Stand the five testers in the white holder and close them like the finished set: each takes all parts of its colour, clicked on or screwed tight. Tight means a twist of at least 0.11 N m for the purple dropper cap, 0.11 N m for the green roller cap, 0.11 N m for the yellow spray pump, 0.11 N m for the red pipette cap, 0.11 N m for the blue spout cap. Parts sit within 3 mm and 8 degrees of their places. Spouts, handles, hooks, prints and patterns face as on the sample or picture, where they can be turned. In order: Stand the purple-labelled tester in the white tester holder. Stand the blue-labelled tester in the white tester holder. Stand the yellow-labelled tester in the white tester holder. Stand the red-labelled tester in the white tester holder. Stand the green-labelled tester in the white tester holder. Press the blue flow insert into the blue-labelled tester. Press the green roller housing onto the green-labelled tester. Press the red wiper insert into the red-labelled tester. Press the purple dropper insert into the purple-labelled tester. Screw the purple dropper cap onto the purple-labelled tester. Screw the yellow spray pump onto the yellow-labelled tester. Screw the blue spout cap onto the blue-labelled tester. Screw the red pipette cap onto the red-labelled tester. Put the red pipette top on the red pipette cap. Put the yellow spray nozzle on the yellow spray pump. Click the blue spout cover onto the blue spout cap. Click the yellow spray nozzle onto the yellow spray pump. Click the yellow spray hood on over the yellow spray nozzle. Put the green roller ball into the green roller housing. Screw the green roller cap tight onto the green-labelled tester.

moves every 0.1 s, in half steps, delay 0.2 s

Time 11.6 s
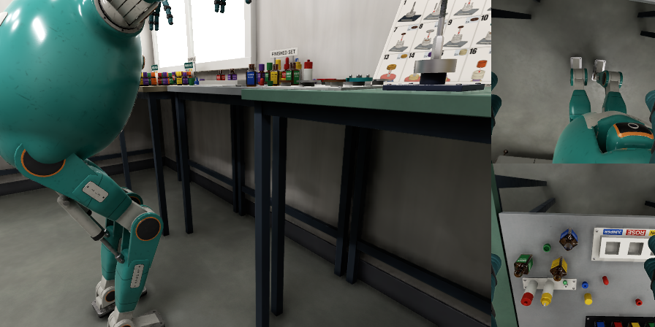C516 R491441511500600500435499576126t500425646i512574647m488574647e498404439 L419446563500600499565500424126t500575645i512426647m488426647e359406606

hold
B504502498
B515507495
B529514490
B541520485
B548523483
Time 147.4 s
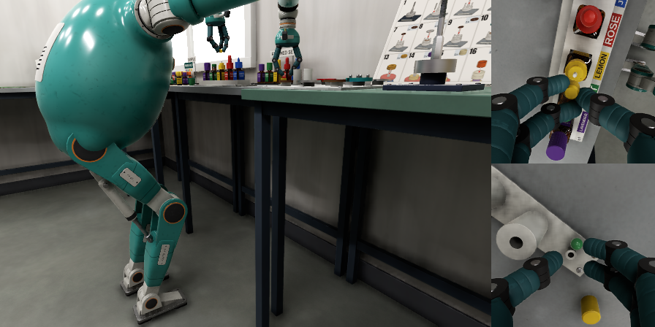C516 R538494539500600500401500516018t500482646i512517647m488517647e524434465 L473469571512599501431509428000t500511645i512489647m488501642e426424632

hold
hold
L500520500
L502538499e503512503
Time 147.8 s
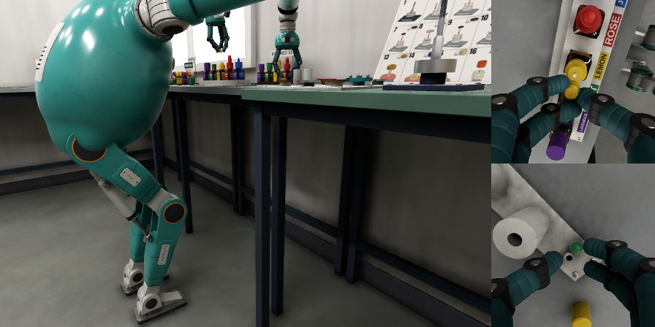C516 R538496539500600500400500507018t500482646i512517647m488517647e524435465 L473469571512599501431509428000t500511645i512489647m488501642e426424632

L502536499
L500522500500500497500
L500512500
L500508500500502500500
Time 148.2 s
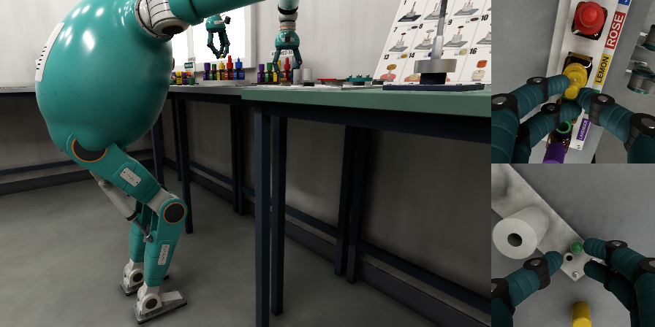C516 R538496539500600500400500507018t500482646i512517647m488517647e524435465 L474476571512599501431509428000t500511645i512489647m488501642e426426633

L501506502498516501500
L501508502500532500500
L501508502500538497500t500490496i500519490m500501499
L501510504500538497500t500487494i500521489m500503498
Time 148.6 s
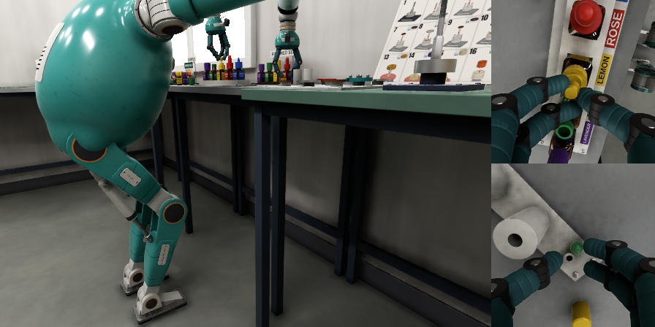C516 R538496539500600500400500507018t500482646i512517647m488517647e524435465 L474477571512599500425509434000t500511645i512489647m488501642e426427634

L501510504500538500500t500484493i500523488m500505497
L501512504500538500500t500481491i500524487m500507496
L501512504499538498500t500479490i500526486m500508496
L501512504500540500500t500477487i500528484m500509495
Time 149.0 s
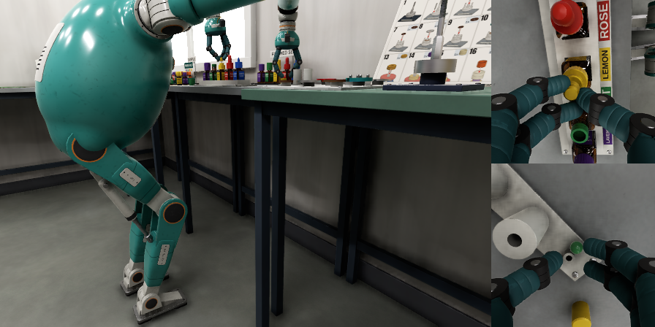C516 R538496539500600500400500507018t500482646i512517647m488517647e524435465 L474478571514599496410511458000t500511645i512489646m488502641e425431636

L503514503500540500500
R501500502 L503514503500538500500t500477488e497512503
L503514503500538500500
L503514503500534500500
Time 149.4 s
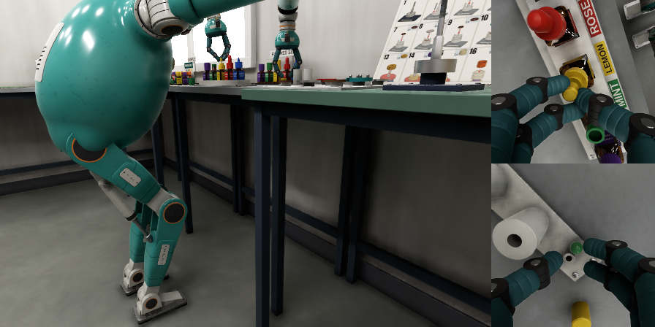C516 R538496539500600500400500507018t500482646i512517647m488517647e524435465 L474478571514599491402512486000t500509644i512489646m488504641e424434637

L503514503500506500500
L501514502501476502500
L498514501501464502500
L498516501501462502500
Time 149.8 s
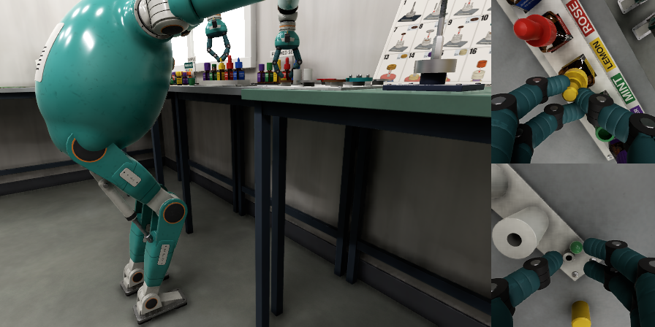C516 R538496539500600500400500507018t500482646i512517647m488517647e524435466 L474479571513598488401513498000t500509644i512489646m488504641e423435638

L498516501501460502500
L498516501501460502500
L500516503501460502500
L500514503501460502500e505490493
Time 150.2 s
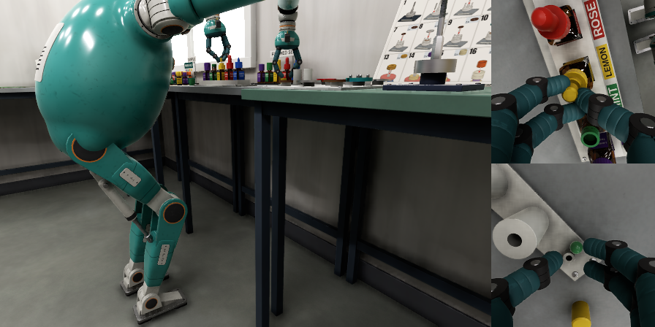C516 R538496539500600500400500507018t500482646i512517647m488517647e524435466 L474479571516598493405513471000t500509644i512489646m488504641e424434638

L498514501500460503500e505490493
L498516501500460503500e506492492
L498516501501460502500e508492491
L498514501503462503500
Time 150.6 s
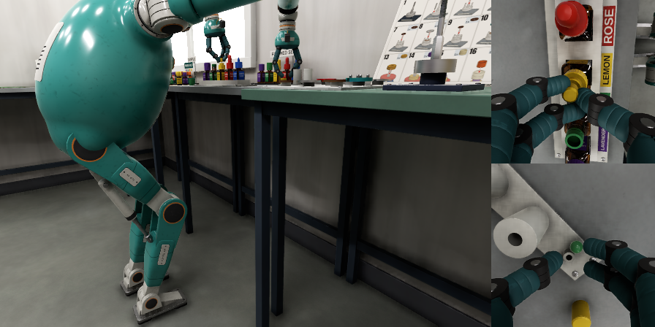C516 R538495539500600500400500507018t500482646i512517647m488517647e524435466 L474479571517598497418513445000t500510644i512489646m488504641e424431636

L500504503501476502500t500477485i500519491
L500496503t500478486i500511495m500506497
L500494503500496500500t500489492i500499501m500499500
Lt500505500i500485506m500486505
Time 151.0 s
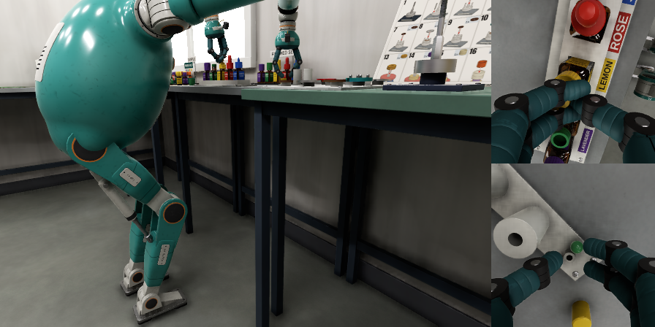C516 R538496539500600500400500507018t500482646i512517647m488517647e524435466 L473480571516599502431513429000t500503642i512506638m488505640e426429634

Lt500518504i500475508m500477507
Lt500519504i500474507m500477506
Li500476507m500479506
Li500488503
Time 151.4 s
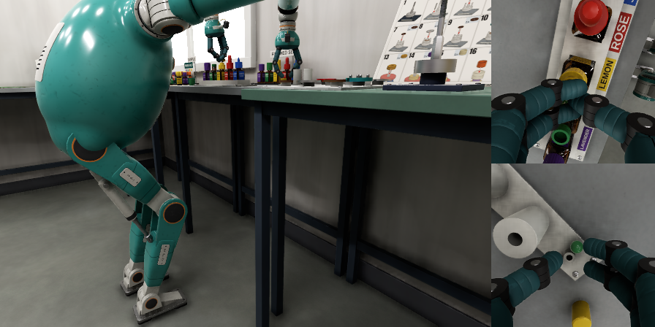C516 R538496539500600500400500507018t500482646i512517647m488517647e524435466 L473480571516599502432513428000t500507642i512499641m488495643e426428634

hold
L502498499500500503500
L504486499499500514500
L507472499496500527500t500496500i500504500m500504500
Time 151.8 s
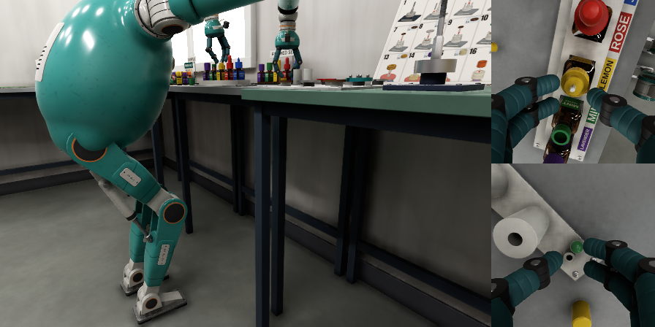C516 R538496539500600500400500507018t500482646i512517647m488517647e524435466 L473480571516599502432513428024t500521645i512480647m488480646e426428634

L512470498496500524500t500496499i500503499m500502499
L512476498497502515500t500488496i500510497m500509497
L504486499t500498499i500502499m500502499
L500494500t500489496i500509497m500509498
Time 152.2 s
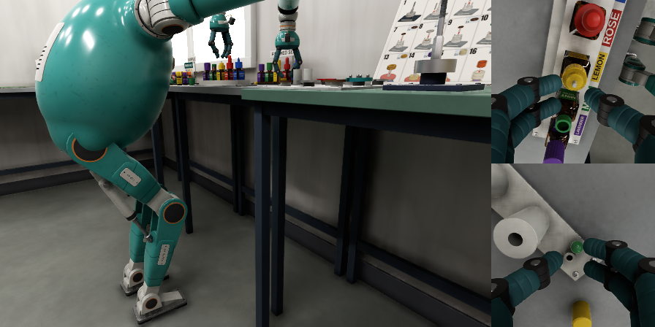C516 R539496539500600500400500507018t500482646i512517647m488517647e524435466 L475474571501600500431500428018t500518645i512483646m488482646e429427631

Lt500504503i500498502m500498502
Lt500495499i500504500m500503500
R500502500 L503502500t500509503i500493502m500493502
R498512501 L512502508500498500500
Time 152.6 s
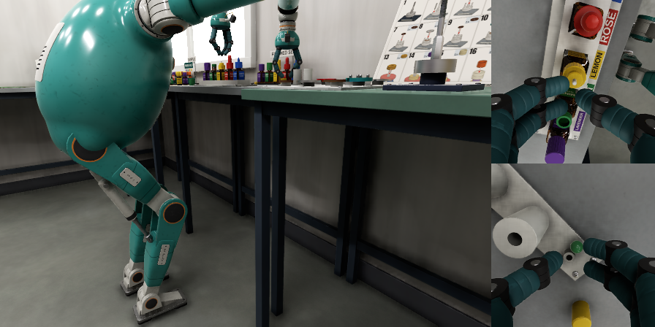C516 R538496539500600500400500507018t500482646i512517647m488517647e524435466 L475473571499600499430499428007t500512643i512488645m488487645e430426630

R497522500 L522506518500496500500
R500524500 L539514528500496500500
R500522500t500504500i500496500m500495500 L551522536500496500500
R500516500t500505500i500495500 L561532546
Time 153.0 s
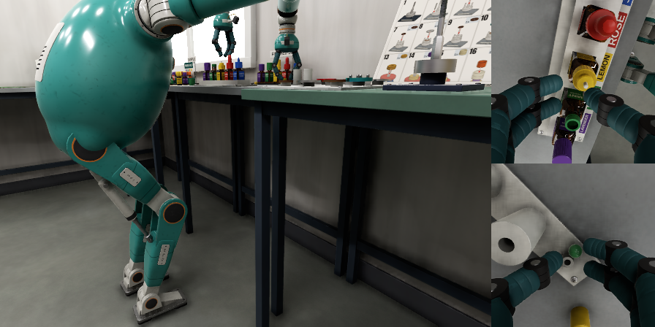C516 R538499539500600500400500507018t500482646i512517647m488517647e524436466 L479474573499600499432499427019t500519645i512482646m488482646e430427630

R500508500t500505500i500495500m500495500 L568540550500498500500
Rt500500499i500495500m500494500 L570544551500496500500e518522490
Rt500499500i500495500m500494500 L569544552
Ri500495500m500494500 L562542547502498499500
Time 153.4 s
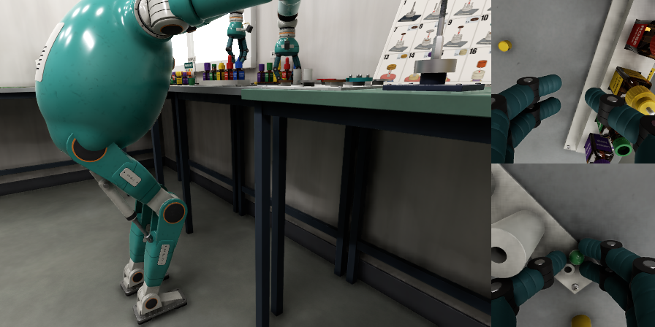C516 R538501539500600500400500507010t500485646i512513647m488512647e524437466 L493481583499600499433498426021t500519645i512482646m488482646e433433629

Ri500495500m500494500 L556542542502496499500
Rt500503499i500499499m500499499 L546540534500496497500
R501500502t500507497i500497498m500498498 L537536526500496497500
R498488501t500510496i500495497m500496497 L525530518
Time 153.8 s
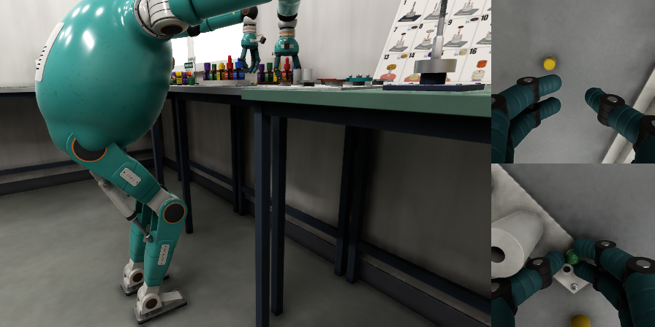C516 R538501539500600500400500507007t500484646i512508647m488507647e524437466 L506491593499600499435499424021t500519645i512482646m488482646e438438626

R492470506t500507497i500496498 L513522510502498499500
R479454515t500506498i500495498m500495498e496478508 L504512505
R468444521t500503499i500497499m500496499e497474518 L501504502
R461438525t500497503i500501502m500501502e496472517
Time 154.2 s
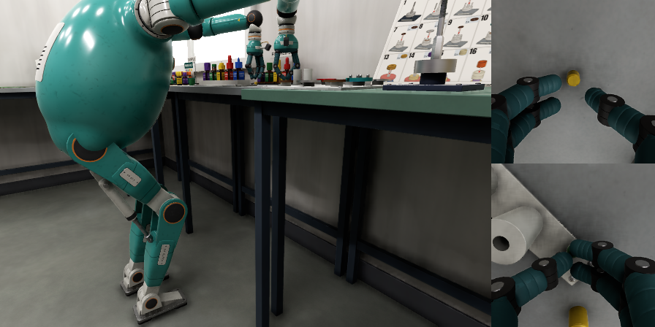C516 R537497540500600500400500507000t500492643i512505645m488504645e524436466 L510497597500600500437500423021t500519645i512482646m488482646e440442624

R458438527t500499503i500500502m500501502e496474524
R461446525e496476527
R468454521t500503501
R477470513t500501500i500500501
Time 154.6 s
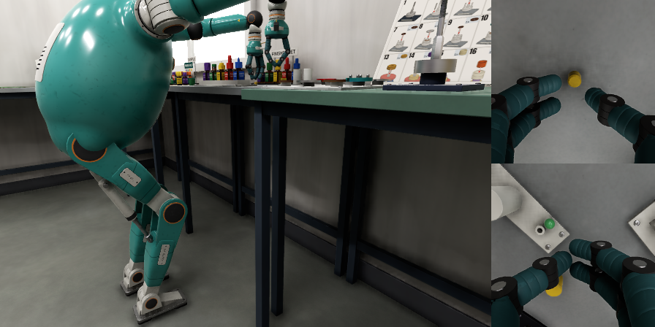C516 R528484546500600500400500507000t500490645i512505646m488504646e523430470 L511497597500600500437500423021t500519645i512482646m488482646e440442624

R489488506t500503499i500497499m500497499
Rt500506497i500494498m500494498
Rt500508496i500493497m500493497
R500500500500524500500t500508496i500494497 L500506500
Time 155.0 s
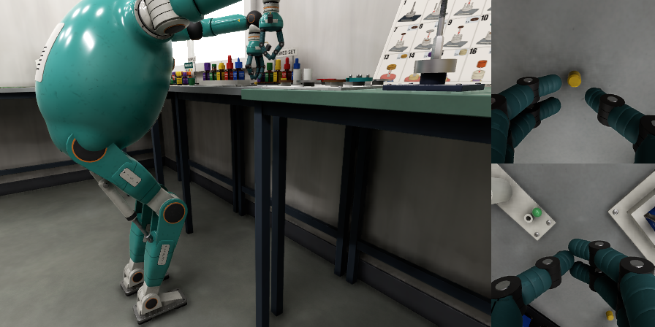C516 R524478548500600500400500507000t500492645i512504647m488503646e523427473 L511497597500600500437500423021t500519645i512482646m488482646e440442624

R500500500500566500500t500501500i500499500m500499500 L499516498
R500500500500596500500t500501500 L499524498
R500500500500606500500e496488498 L499524498
R500500500500608500500i500499499m500499499 L499518498t500495500i500505500m500505500
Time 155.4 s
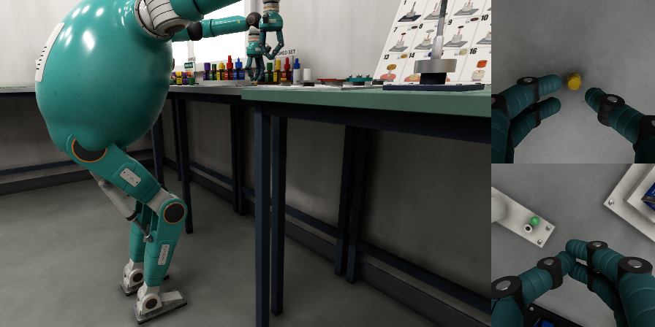C516 R524479548499600500408499538000t500493645i512502646m488502646e523427473 L510499597500600500437500423021t500519645i512482646m488482646e440443624

R500500500500606500500 L500510500
R500500500500606500500e494484499 Lt500495500
R500500500500608500500 L502502499t500495500i500505500m500505500
R500500500500608500500t500502499 Lt500495500i500505500m500505500
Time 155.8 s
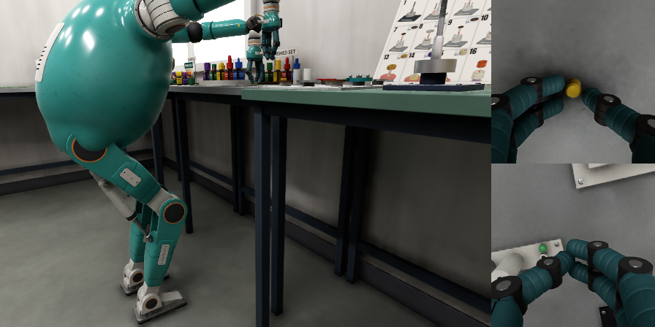C516 R524479548499600500463500593000t500493645i512503646m488503646e522425473 L510502597500600500437500423013t500516645i512485646m488485647e440445624

R500500500499606498500 Lt500495500i500505500m500505500
R500500500499606498500e494486499 Lt500501500i500499500m500505500
R500500500500606500500 Li500499499m500505500
R500500500500608500500 L496494498502500493500m500505500
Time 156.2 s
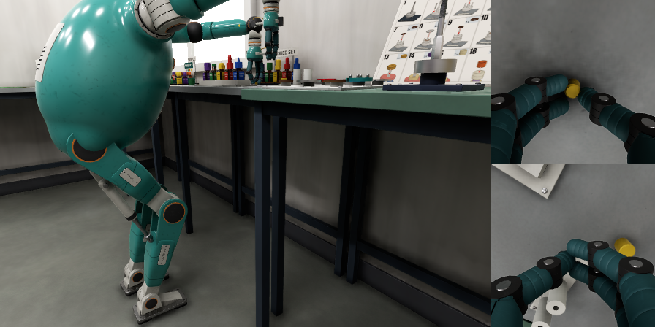C516 R524478548500600500542500591000t500493645i512503646m488503646e521423473 L511502596500600500437500423007t500512646i512487647m488490647e441445624

R500500500500608500500e494486499 L491480495505500481500t500492497i500507498m500503498
R500500500500606500500 L476464486505500478500t500481492i500515495m500510495
R498498501500606500500 L457456473501500486500t500473485i500522490m500516490
R500500500500606500500e494488499 L445450462t500474485i500525488m500516491
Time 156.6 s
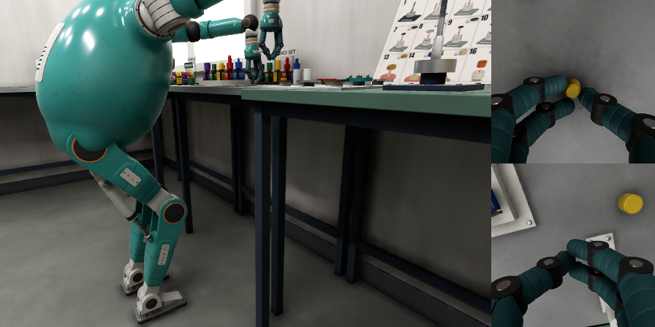C516 R524479548500600500595500532000t500493645i512503646m488503646e520420473 L509500596509600502437507423004t500512645i512487647m488495646e438444627

R500502500500606500500 L437444456t500477487i500528487
R500500500499608498500 L429440452t500479488i500528486m500510494
R500500500499608498500e493484501 L427440449
R505506496500590500500t500501500i500500499m500500499 L429444452i500529485
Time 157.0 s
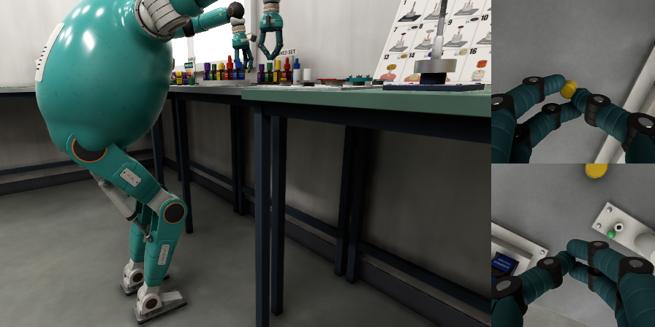C516 R524479548499600500589501455000t500493645i512503646m488503646e519418473 L497488587513599502437510423000t500507643i512485648m488502642e431437632

R512518490500562500500t500496500i500506500m500506500 L433448454
R526534484500544500500t500490501i500512501m500512501 L442454458
R535546479502538499500t500489501i500513501m500513501 L452460467e491468495
R538552477502536499500 L463470474e495472491
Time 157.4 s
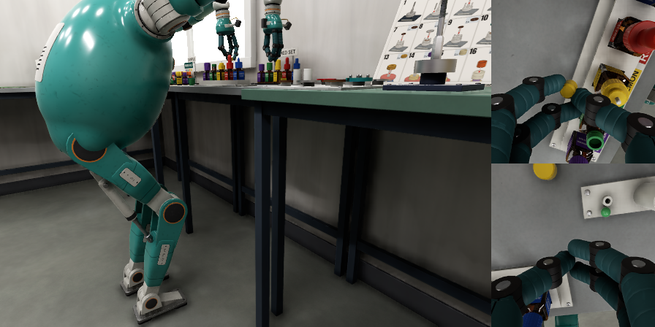C516 R526481547500600500548500413000t500492645i512505646m488505646e518416473 L481476576513599502437510423000t500507643i512485648m488502642e427429633

R535550476500534500500t500496500 L473478480e496478493
R529540481500536500500 L483488488e499490496
R520530486500536500500 L493496495t500480489
R512518493500526500500
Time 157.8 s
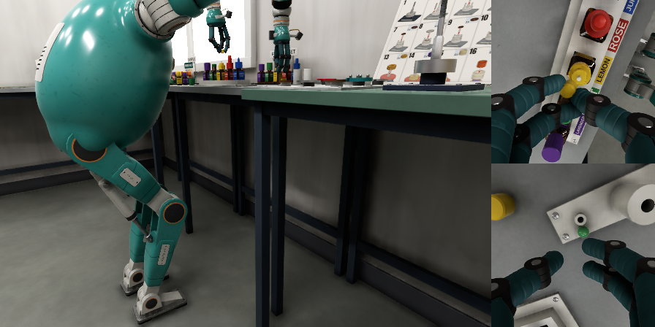C516 R534492542500600500523501403016t500482646i512516647m488516647e520420469 L474470571513599502437510423000t500507643i512485648m488502642e426423632

R507508496499512498500 L500500500
R502502499
R498500501500500500500
Lt500480489i500530484
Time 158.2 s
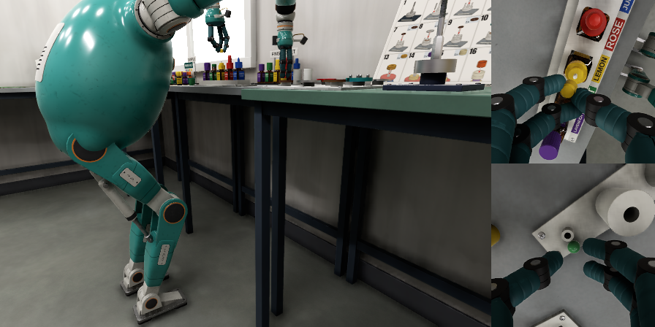C516 R537495540500600500507500400017t500482646i512517647m488517647e520422468 L473469571512599502437509423000t500507644i512486648m488502642e426423632

R500500500 L500510500
L499530498502500496500
L497536497
L499528498
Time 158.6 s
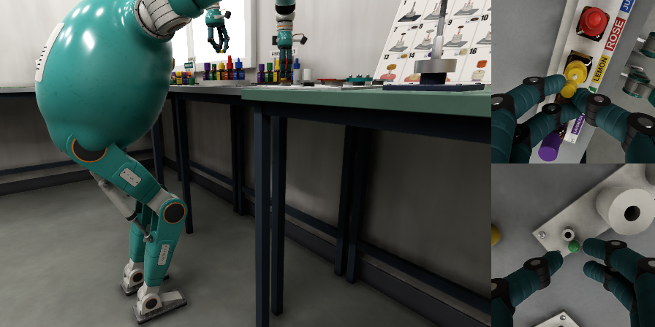C516 R536495540500600500507500400017t500482646i512517647m488517647e520422468 L473471571513599502437510423000t500507644i512486647m488502642e426424632

L500516500
L500510500
L500508500500508500500
L500508503500524500500
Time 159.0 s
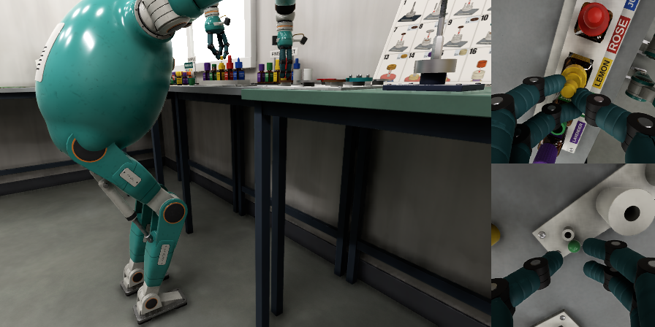C516 R536495540500600500507500400017t500482646i512517647m488517647e520422468 L473476570514599503438511423000t500507644i512486647m488502642e426427633

L500506503500534500500
L500508503500538497500t500481490
L500510503500540497500
L501510504500538497500e489510512
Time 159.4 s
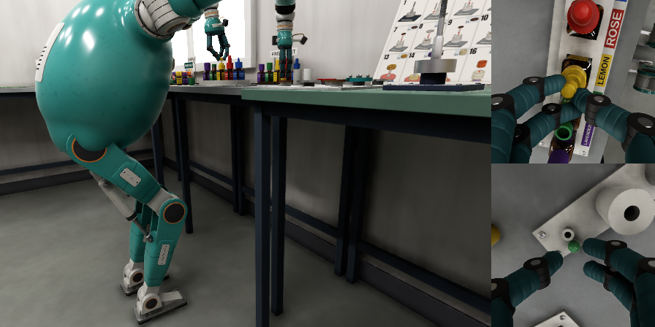C516 R536495540500600500507500400017t500482646i512517647m488517647e520422468 L473478571515599500424511436000t500507644i512486647m488502642e426429634

L501510504500538500500
L501512504500538500500
L501512504500540500500i500530483
L502512506500540500500
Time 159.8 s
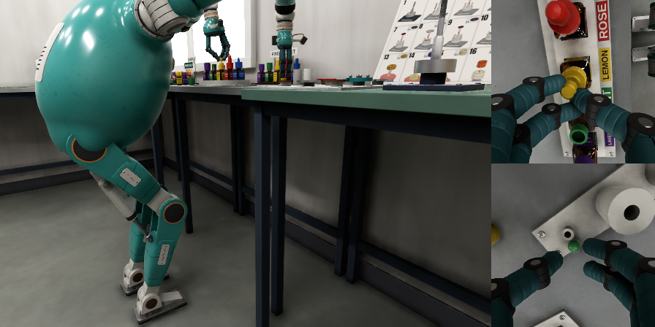C516 R536495540500600500507500400017t500482646i512517647m488517647e520422468 L473478571516599495409513460000t500507644i512486647m488502642e424431637

L504514505500538500500
L503514503500538500500
L503514503
L501514502501490502500
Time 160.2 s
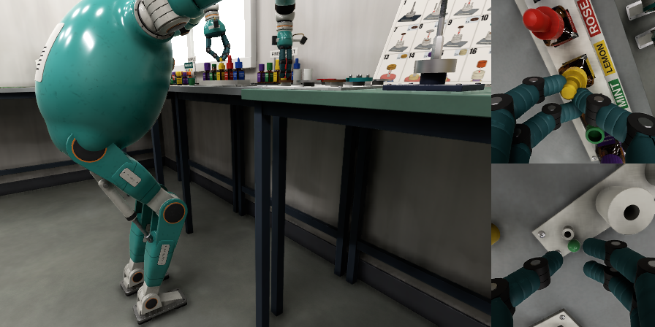C516 R536495540500600500507500400017t500482646i512517647m488517647e520422468 L473479572516598490402515488000t500507644i512486646m488502642e423434638

L499514498500468503500
L499514498500462503500
L499514498501460502500
L499514498501460502500e505488493
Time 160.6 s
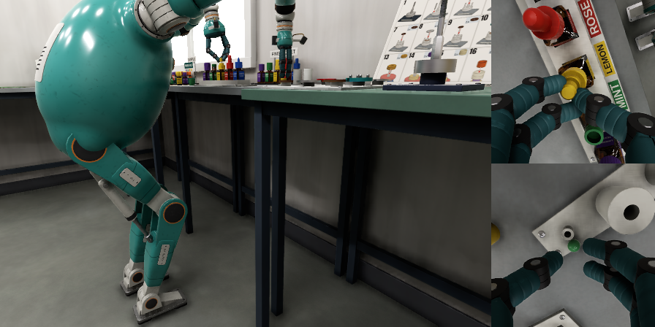C516 R536495540500600500507500400017t500482646i512517647m488517647e520422468 L473479571517598491403515480000t500507644i512486646m488502642e422435639

L499514498501460502500e506488492
L499514498501460502500e508490491
L500516497500460503500
L500514497500460503500
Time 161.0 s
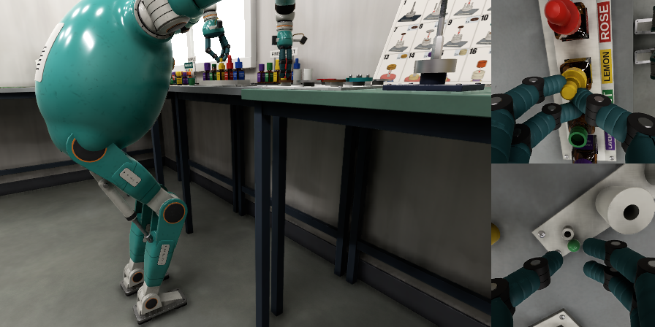C516 R536495540500600500507500400017t500482646i512517647m488517647e520422468 L473479571519598496413515453000t500507644i512486646m488502642e423432637

L499508498501460502500
L499508498501460502500
L500506500501468502500
L500502500
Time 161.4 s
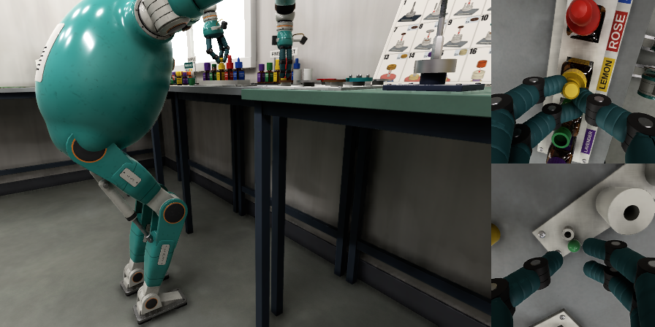C516 R536495540500600500507500400017t500482646i512517647m488517647e520422468 L473480570519598502430515430000t500508644i512487646m488502642e425430635

L498498501t500490496i500516494m500505498
L500498503498498501500t500499500i500501500m500500501
Lt500501500i500499500m500498500
L500500500t500502499i500497499m500497499
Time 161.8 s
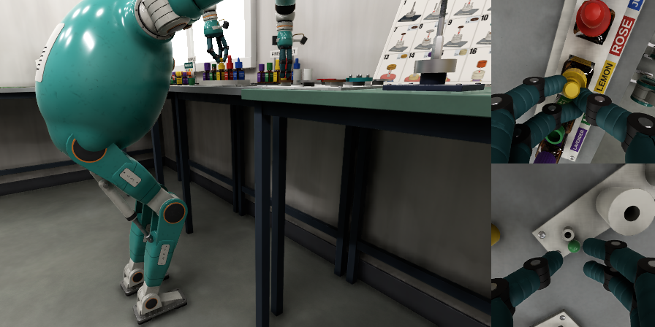C516 R536495540500600500507500400017t500482646i512517647m488517647e520422468 L473480570518598504438514423000t500508645i512487646m488502642e426428634

Lt500503499i500497499m500496499
Lt500508500i500493500m500487502
Lt500509501i500491500m500484503
Lt500508501i500495501m500485504
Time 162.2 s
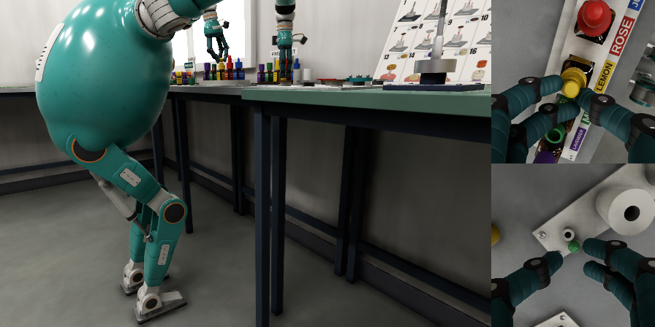C516 R536495540500600500507500400017t500482646i512517647m488517647e520422468 L473480570517598504438514423003t500511644i512483646m488499642e426429634

L503492500498500507500t500505501i500500501m500490503
L508478501495500519500i500503500m500494502
L513470500495500525500t500498500i500506500m500500501
L514472501495500522500t500497500i500506499
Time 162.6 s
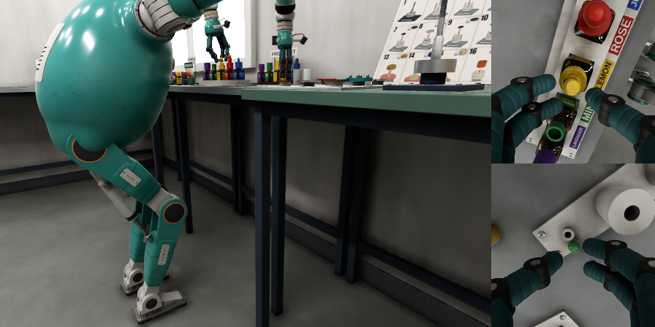C516 R536495540500600500507500400017t500482646i512517647m488517647e520422468 L473478570513599503438510422023t500520645i512477647m488483646e427428634

L511480501496500514500t500493498i500505499m500505499
Lt500499500i500503500m500502500
L500498500t500492497i500507498m500507498
Lt500502501i500501500m500499500
